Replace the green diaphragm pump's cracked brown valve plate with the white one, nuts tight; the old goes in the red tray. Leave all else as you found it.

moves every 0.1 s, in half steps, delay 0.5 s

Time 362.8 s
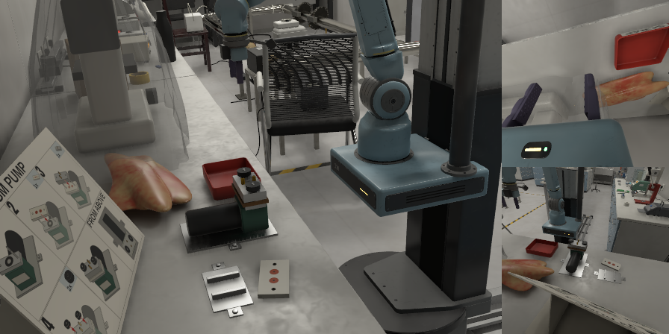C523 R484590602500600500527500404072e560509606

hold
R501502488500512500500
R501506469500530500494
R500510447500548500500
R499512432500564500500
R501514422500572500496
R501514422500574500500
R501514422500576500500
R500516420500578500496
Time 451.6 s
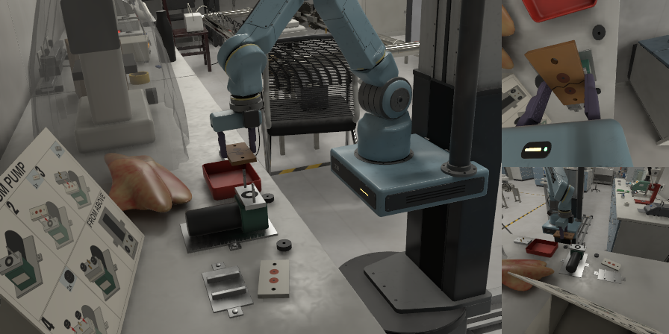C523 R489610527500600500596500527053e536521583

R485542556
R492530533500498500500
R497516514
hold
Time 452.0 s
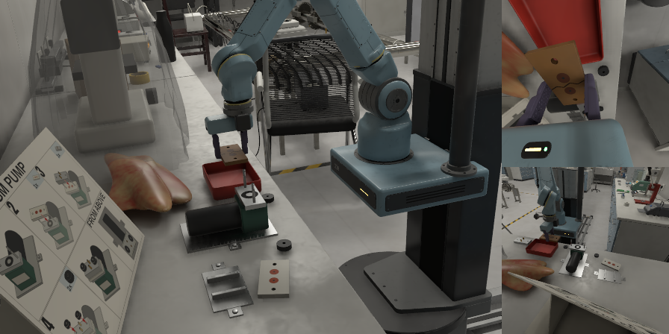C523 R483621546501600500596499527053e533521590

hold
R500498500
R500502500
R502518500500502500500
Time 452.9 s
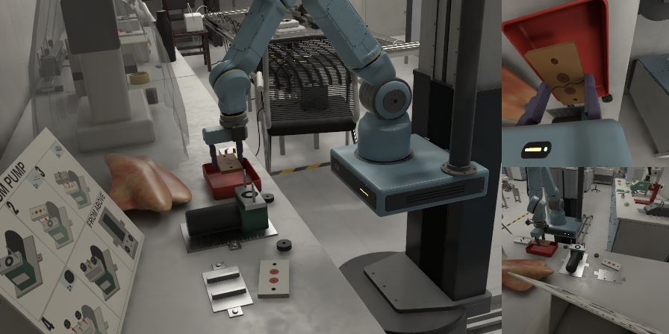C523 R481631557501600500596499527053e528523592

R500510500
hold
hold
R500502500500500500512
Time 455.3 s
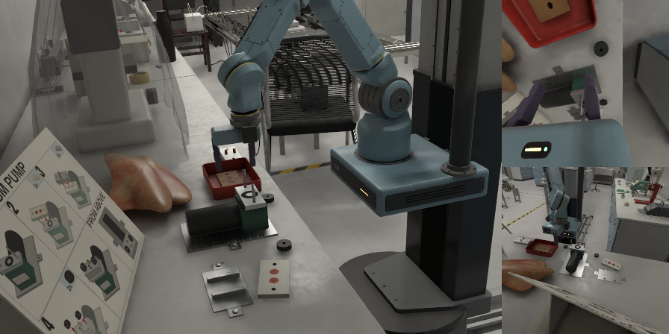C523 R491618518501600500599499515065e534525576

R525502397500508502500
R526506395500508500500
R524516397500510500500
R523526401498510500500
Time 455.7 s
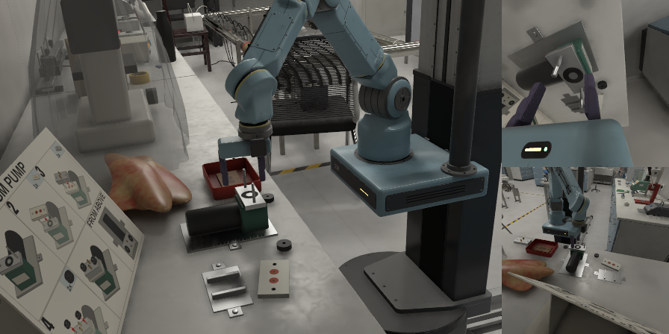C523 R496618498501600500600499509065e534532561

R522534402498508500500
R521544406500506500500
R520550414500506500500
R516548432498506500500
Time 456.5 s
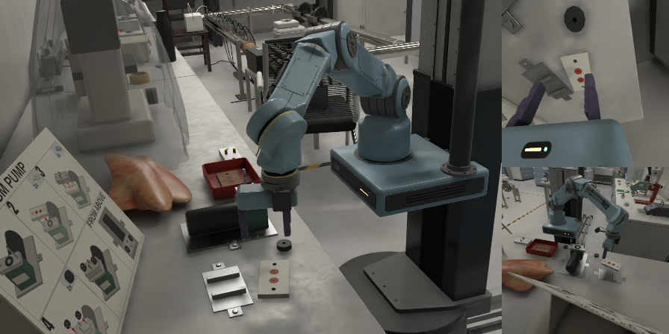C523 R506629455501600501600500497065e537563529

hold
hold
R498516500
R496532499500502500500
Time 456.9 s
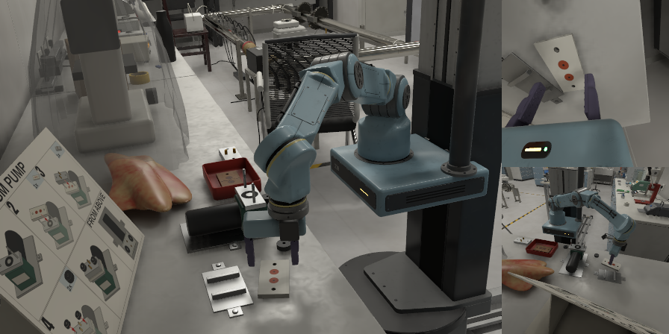C523 R507635449500600500600500495065e539572524

R498540500
R498532500
R496520501
R492510500
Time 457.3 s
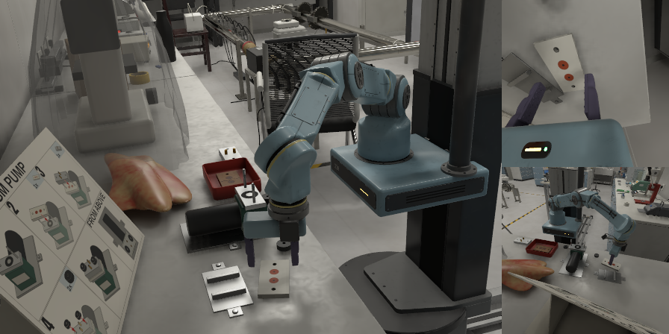C523 R507637449500600500600500495065e538572524

hold
hold
hold
R500498500500500500460
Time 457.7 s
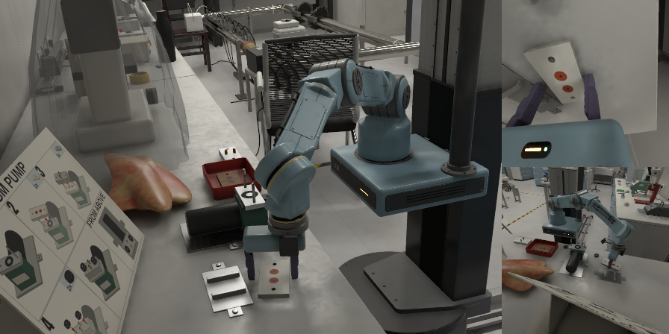C523 R506643449500600500600500494065e537575523

R500500500500500500460
R500500500500500500460
R500500500500500500460
R500500500500500500490
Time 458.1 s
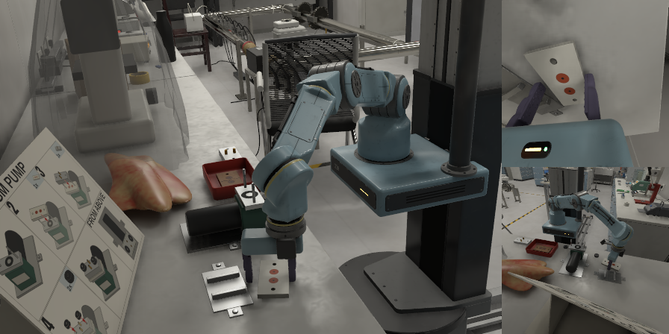C523 R506643449500600500600500494065e537576523

R500500500500500500490
R500500500500500500490
hold
hold
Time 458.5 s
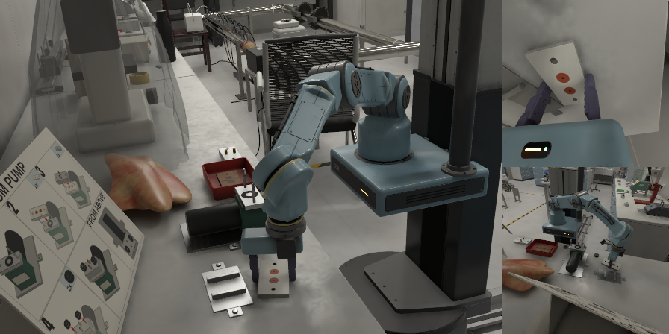C523 R506643449500600500600500494053e537576523

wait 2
R500482500
R499462504
R497440522500496500500
R492430543500492500500
R489422557500490500500
R488422563500490500500
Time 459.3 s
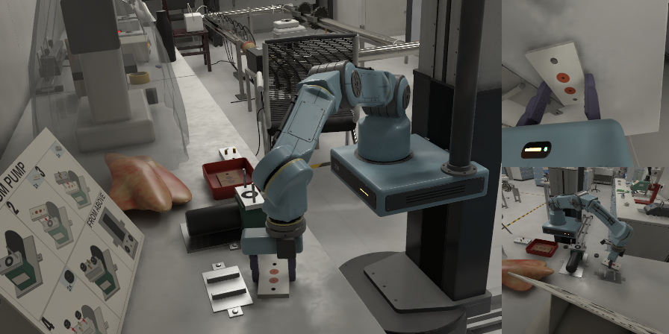C523 R505641449500600500600500494053e537575523

R487424565500488500500
R486426569500488500500
R484438578500486500500
R482454586502484500500
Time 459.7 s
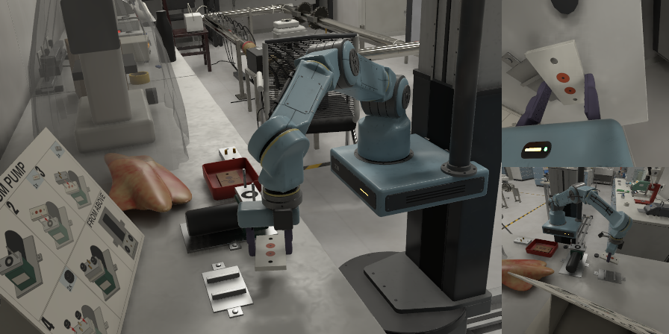C523 R504627457500600500600500499053e537561531

R481472594502484500500
R482486596500484500500
R481496594500484500500
R483500584500484500500
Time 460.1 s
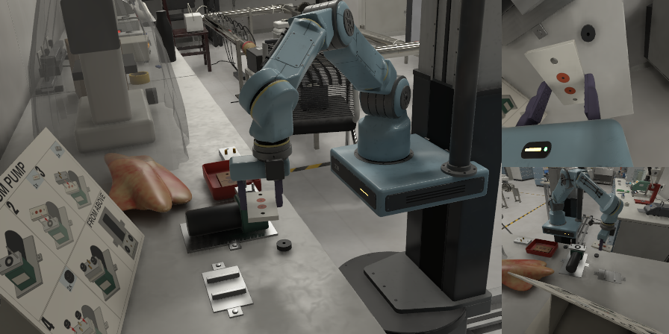C523 R500611475500600500599500510053e536543545

R489508559500488500500
R494512536
R497510514502498500500
hold
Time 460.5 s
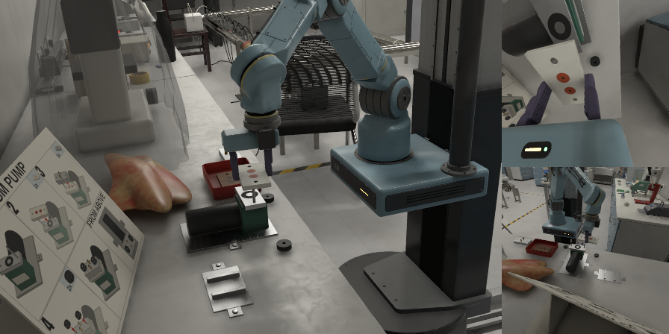C523 R496609495500600500597500522053e536531560

hold
hold
R500504500
R500510500
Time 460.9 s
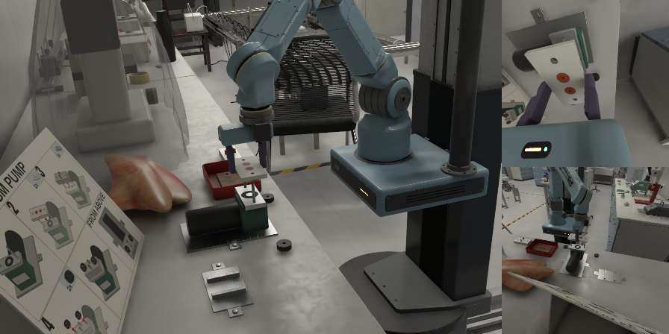C523 R495610502500600500596500526053e536528566

R500514500
R500514500
R500518500
R500522500
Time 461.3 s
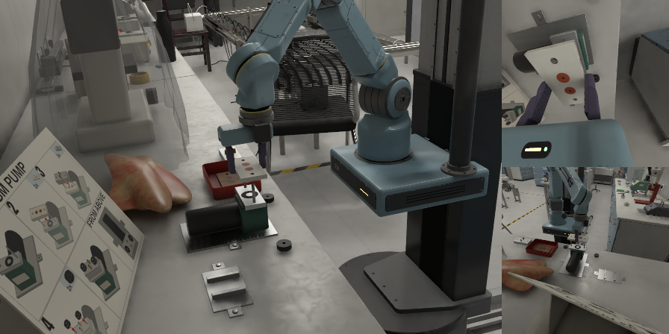C523 R495611502499600500596500527053e536528566

R500524500
R500522500
R500514500
hold
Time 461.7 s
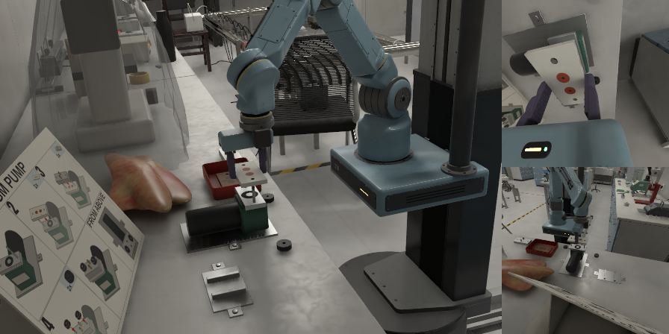C523 R495614502500600500596500526053e535529565

hold
hold
R500514500
R500526502
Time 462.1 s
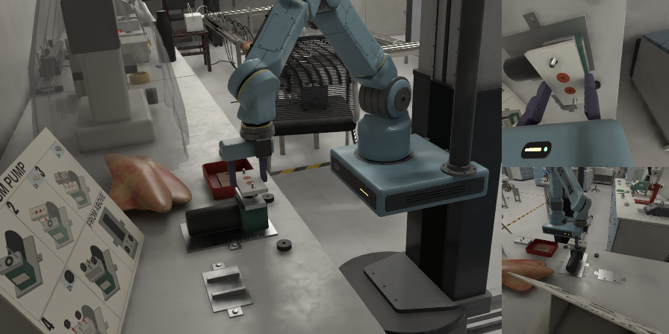C523 R495619502500600500596500526053e534530564

R500528502
R500520500
hold
hold
R500504500500500500512
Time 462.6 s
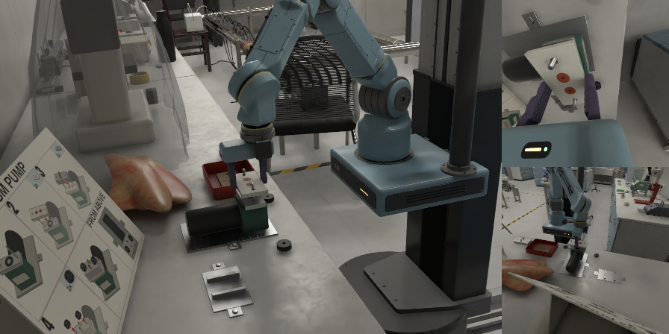C523 R495621502500600500596500526053e533531564

hold
hold
hold
hold
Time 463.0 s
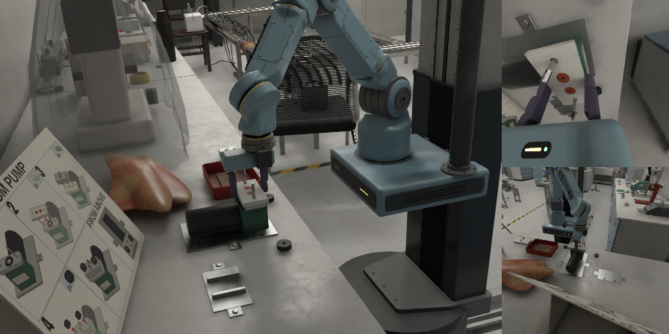C523 R495624502499600500596500526053e532532563

R502496500
R505490503
R505476507
R500464518
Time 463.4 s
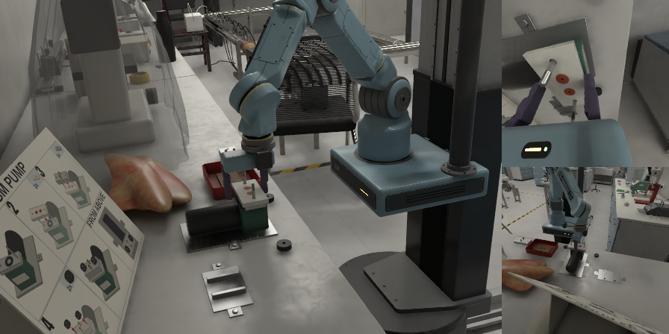C523 R495625502499600500596500526065e532532563

R490472551
R485488585500500500497
R481494602
R484494607500500498496
R481496609
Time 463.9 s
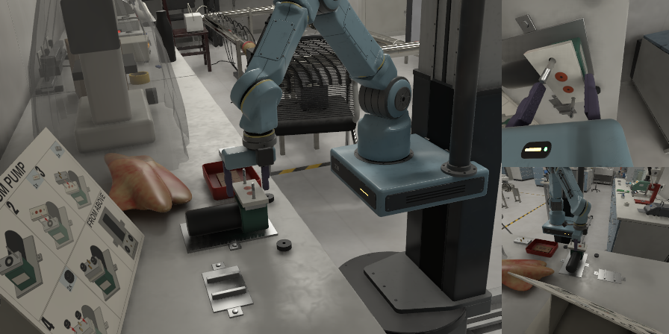C523 R496621503499600500596501526065e534529565

R481498609
R482498607
R482498607
R481504611
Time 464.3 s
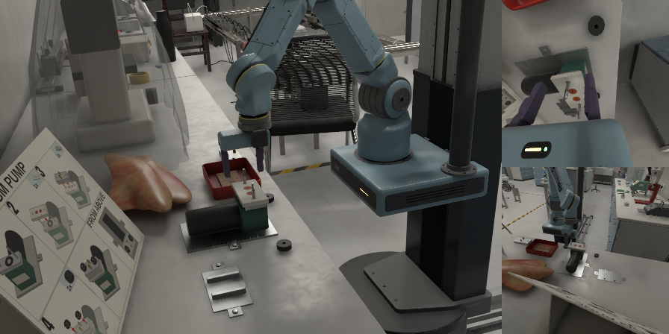C523 R493618522499600500596501526061e536523578

R481512609
R480524604500498500500
R481532602
R483538601500500500500
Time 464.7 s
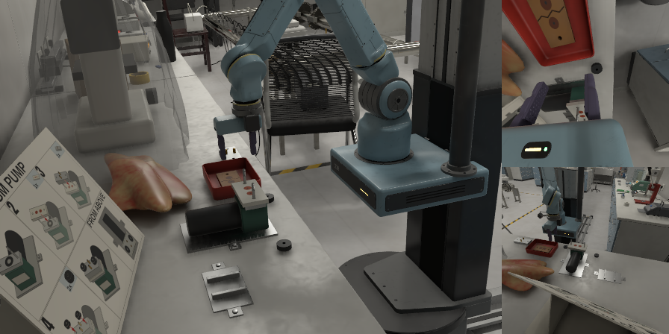C523 R489617545500600500596500526061e539518591

R483540601
R484538599
R484536589
R490532563
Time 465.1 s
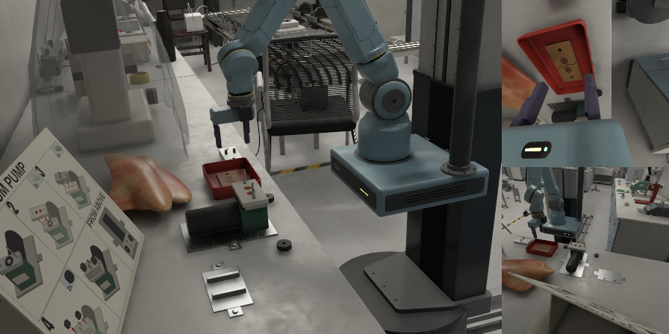C523 R484621569500600500596500527061e539517600

R494528537
R496518516
hold
hold
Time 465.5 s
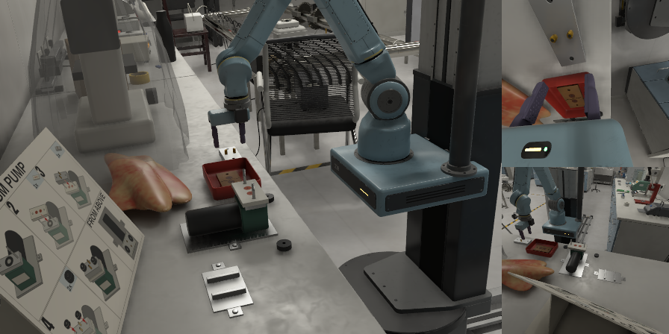C523 R481630593500600500596500527061e534519609

R500498500
hold
hold
R500516500
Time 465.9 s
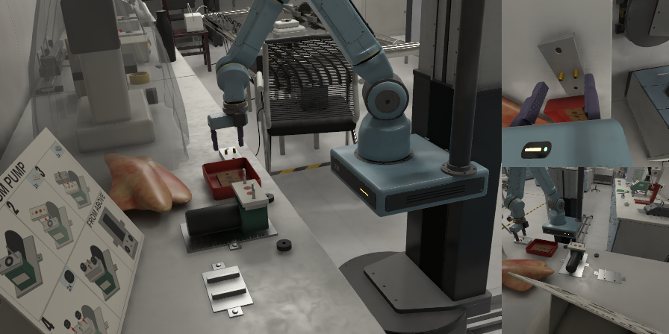C523 R480634598500600500596500527061e531520611

R500532500
R500538500
R500532500
R497520497
R493508496
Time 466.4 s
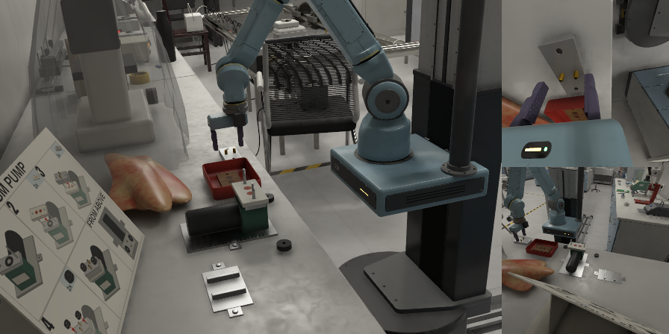C523 R480636598500600500596500527061e530521611

hold
hold
R500500502500502500460
R500500502500502500460
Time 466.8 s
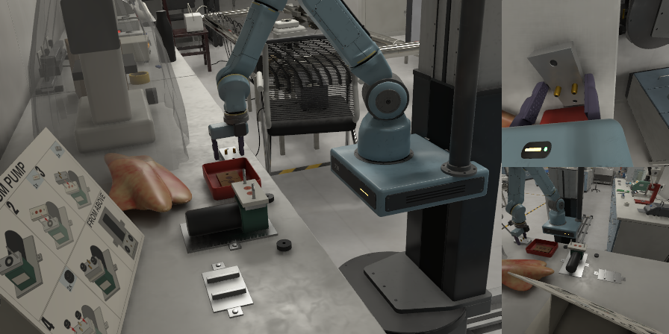C523 R479642598500600500596500527061e525524610

R500500500500500500460
R500500500500500500460
R500500500500500500490
R500500500500500500490
